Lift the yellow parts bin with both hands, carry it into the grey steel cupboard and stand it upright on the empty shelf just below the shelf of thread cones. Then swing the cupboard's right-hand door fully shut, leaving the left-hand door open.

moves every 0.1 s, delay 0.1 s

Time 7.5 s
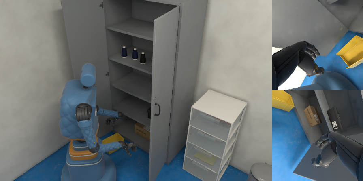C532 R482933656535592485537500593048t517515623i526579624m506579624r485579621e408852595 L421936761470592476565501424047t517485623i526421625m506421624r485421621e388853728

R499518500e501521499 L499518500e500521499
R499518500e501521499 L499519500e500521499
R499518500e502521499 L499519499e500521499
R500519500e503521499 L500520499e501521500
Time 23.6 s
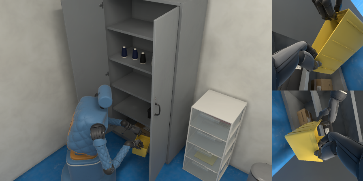C532 R505923669555583500522486597000t517543622i524556625m506556625r487548619e438895580 L501924717528591530409516538000t516462623i524449624m506448624r487447621e403898754

R511447501500505497500 L520448508500505498500
R510447501500505496500 L519448508499505497500
R510446501501505496500 L518447508499504497500t506471486r501514492
R509446500501504496500t505527486i498476488m500486492r500499500 L516446508500504497500
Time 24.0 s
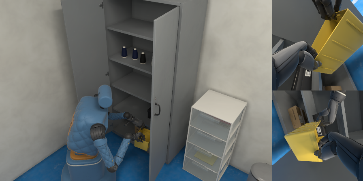C532 R509900671559580497527483595000t517543622i524556625m506556625r487548619e446894586 L509902719533591526413519547000t516462623i524449624m506448624r487447621e418894759

R508446499501504496500 L515446507500504497500
R507445499501504496500 L515446506499503497500
R506445500501503497500 L514446506499503498500
R506445500501503498500e540477515 L512445507499503497500
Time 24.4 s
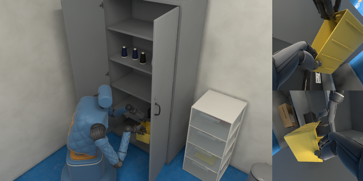C532 R511878672563577496530480593000t517544622i524556625m506557624r487548619e458890595 L515879720538590522418521553000t517462623i524449624m506448624r487447620e435888762

R505444500502502499500e546468509 L511444507498502497500
R505444501502502499500e548460504 L510444507498502497500
R505444502502501498500e546454503 L509444508499502497500
R505444504502500498500e542450502 L508444510499501497500
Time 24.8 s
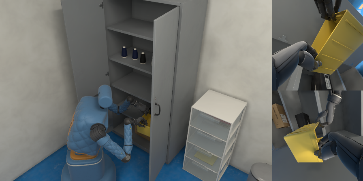C532 R513855673565576497532476592000t517544622i524556625m506557624r487548619e478873599 L519856721542589518422525558000t517462623i524449624m506448624r487448620e451877762

R505445507502500499500e539445500 L508444512498500498500e532465505
R506445509503499499500e534440498 L507445515498499498500e525457519
R508446514503498499500e526443501 L507447519498498498500e515451533
R510448519502496499500t504526487i498475487m500485492r500499500e520444503 L506449525498496497500t504472487i498520489r501513492e506449538
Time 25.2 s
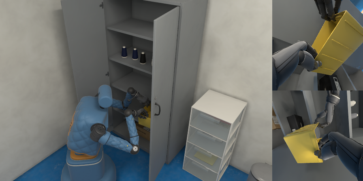C532 R516832678567575500530473592000t517544622i524556625m506557624r487548619e492848600 L521834726544588517424527559000t517462623i524449624m506448624r487448620e462858770

R513455527502494499500e515446502 L507455533498494498500e497456536
R518464533502492500500e510453504 L508463540498492498500e493469527
R522473538502491500500e505470514 L508473545498490498500
R524482542502490500500e501486524 L508483548499488498500
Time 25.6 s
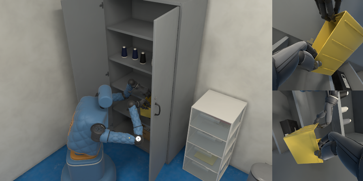C532 R522816691566574508520472594000t517544622i524557625m506557624r487547619e497828604 L524817740545587519420529553000t517462623i524448624m506448624r487448620e460843782

R525490544501489500500 L507490549499487499500
R524495544501488499500 L505495548499487499500
R523499542502488499500 L504499546499487499500
R521501539502489499500e498488524 L503501543499488498500
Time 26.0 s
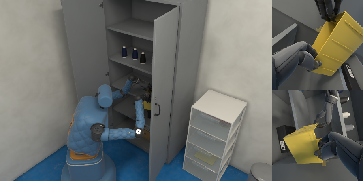C532 R533814712564574519504472596000t517543622i524556625m506556624r487547619e496825618 L526815760541588526413529539000t517462623i524448624m506448624r487448620e454842788

R518503536501491500500e497480519 L501502539500489498500
R516503533501492500500e495480519 L500503536500489499500
R513502530501492499500e494481521 L500503533499490499500
R512503526501493499500e493483522 L500504530499491499500
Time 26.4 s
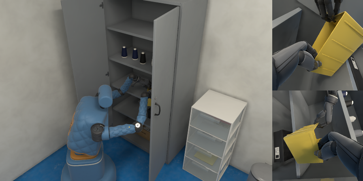C532 R539816729560575528491472595000t517543622i524556625m506556624r487547619e494816627 L526817775537587531408529526000t517462623i524448624m506448624r487448620e448843793

R511503522502495500500t505525488m500485492r500499500e492487522 L500504526500492499500
R510503518502496500500e491491522 L500503523500493498500
R507506510501497499500e494496514 L500507516
R504510501e500500504 L500511508
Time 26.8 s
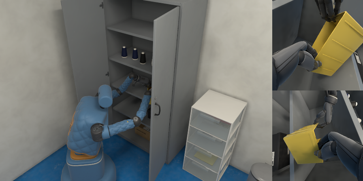C532 R543819740558574533483471594000t517543622i524556625m506556624r488546619e491811634 L526820785535587534406530519000t517462623i524448624m506448624r487448620e443845795

R503511496e502502497 L500511503
R502509495e502502497 L500509503
R501503496e501502499 L500504504
R502499496
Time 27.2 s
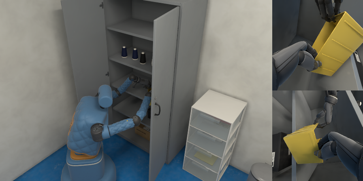C532 R543825740558574534482471594000t517543622i524556625m506556624r488546619e491811633 L526826785535587534406530519000t517462623i524448624m506448624r487448620e441848795

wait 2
Rt504522489i498476488m500486492r500499500
Rt501510496i499489496m500493497
Rt500499500i500501500m500500501r500501500
Rt500499500m500501500r500502500
Rt500498500i500501499m500501499r500503500
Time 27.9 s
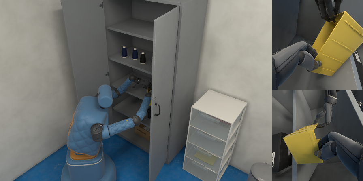C532 R543825740558574534482471594000t517543622i525559626m506559626r488545619e492811633 L526826785535587534406530519000t517462623i524448624m506448624r487448620e441848795

Rt500497500i500500499m500500498r500503500
R501498497t500496500i500501499m500502499r500504500
Rt500488501i501506499m500507499r499514501
Rt500483501i501511498m500512498r498518502
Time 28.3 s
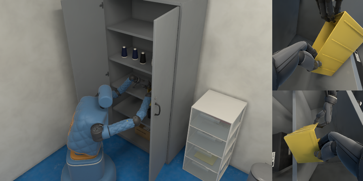C532 R544825740558574534482471594007t517539622i525563625m506563625r487550619e492811632 L526826786534587535406530518000t517462623i524448624m506448624r487448620e441848795

Ri501511499m500513499
Ri501508499m500508500r499511501
Ri500501501m500500501r499507500
Ri500497501m500496501 L500498498500499499500
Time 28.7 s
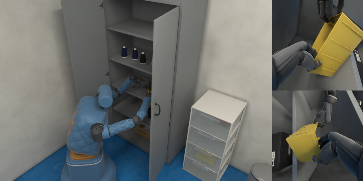C532 R544825740558574534483471594035t517524623i526575624m506576624r486568621e492811632 L526826787534587535406530517000t517462623i524448624m506448624r487449619e441848795

R496491498503500499500t500499500r500502500
R493482497506500496500i500497500m500496500e502491487
R487471496509500494500e502477481 L499497499
R481462494509500494500m500499500e499466479
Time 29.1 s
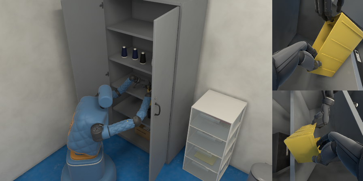C532 R543820739561570538481466592032t517523623i526572625m506571625r485571621e492805627 L526826786534587535406530517000t517462623i524448624m506448624r487449619e441848795

R473459491503501498500e494462483 L502498504500500498500
R466461488495502502500e490462492 L508498510
R463463482491502504500 L513497517
R463466474491501504500 L517497521
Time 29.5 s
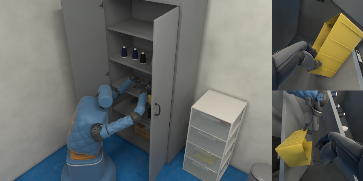C532 R530803735563568537483466592031t517523623i526571625m506571625r485571621e489788620 L528826790535587535406531517000t517462623i524448624m506448624r487449619e441847795

R468472464493500505500 L520497524500500498500
R472476458494499505500 L521497526
R476481454495498505500e498492464 L520497525
R479485452497497505500 L517497522
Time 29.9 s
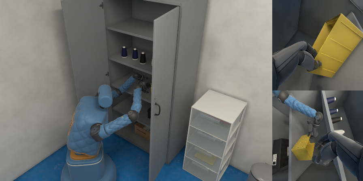C532 R517792719558575530484474595031t517523623i526571625m506571625r485571621e486780606 L538826801535587534406531517000t517462623i524448624m506448624r487450619e445844794

R484489456498497505500 L514496518
R488493464499497504500 L511496513
R493496477 L506497508
hold
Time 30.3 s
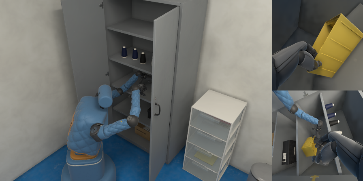C532 R511788703553579531482475595031t517523623i526571625m506571625r485571621e486781593 L544826809535587534407531517000t517462623i524448624m506448624r487450619e448842793

R499499498 L499497499500500498500
L498497499
hold
hold
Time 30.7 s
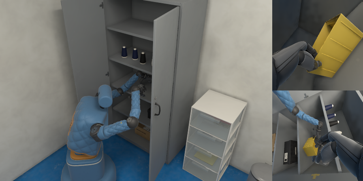C532 R511788702552580531482475595031t517523623i526571625m506571625r485571621e486781593 L544826809536587534407532517000t517462623i524448624m506448624r487450619e448842793

L499497498
R498498498 L499496498
hold
hold
hold
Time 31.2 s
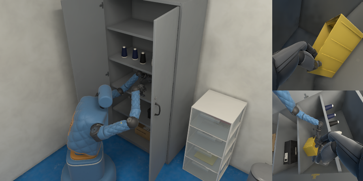C532 R511788701552580531482475595031t517523623i526571625m506571625r485571621e486781592 L544826809536587534407532517000t517462623i524448624m506448624r487450619e448842793

R497499485501499502500t500502501i500496500m500496500r500497500 L498497499500500500500t502481493i499515494m500504498r501506496
R495499469501497503500t500504501i499495500m500495500r500495500 Lt500496499i500504499m500501500r500502499
R494498455502496504500t500504500i499495500m500494500 L499497498t500501500i500499500m500499500r500499500
R493499449502495505500t500506500i499495500m500494500r500496500 Lt500501500m500498500r500499500
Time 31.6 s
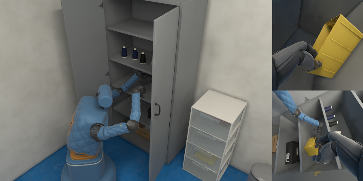C532 R509788690548581534479473594024t517526624i525567625m506566625r486567621e486786582 L544826809535587534407531517000t517463623i524446625m506448625r487449619e448841793

R492500446502495505500t500505500i499494500m500494500r500496500e493522457 Lt500501499i500499499m500498499r500498500
R492501445502495505500t500505500i499494500m500494500r500496500e489523457 Lt500501500i500498500m500497500r500498500
R492501445503495506500t500505500i499494500m500494500r500495500e487527458 Lt500506500i501491500m500492500r499492501
R492502444503495506500t500505500i499494500m500494500r500495500e485526462 L498496498501500499500t500513500i501486500m500486501r499490501
